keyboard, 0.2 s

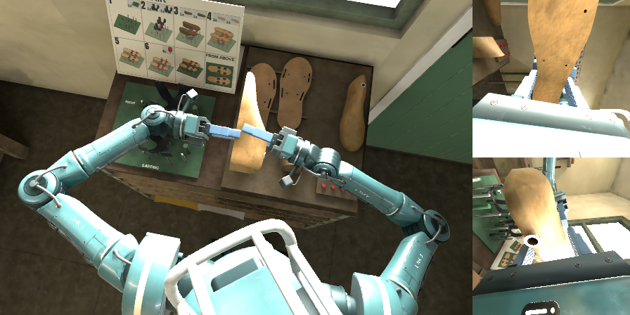R 30 817 283, -92 -3 39, -3 -99 -15, 61. L 2 823 277, 98 0 -19, -5 -97 -22, 55. Base. Camera 1951, 0 97 26, 100 0 0

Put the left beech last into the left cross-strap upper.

R> z7 L> x10
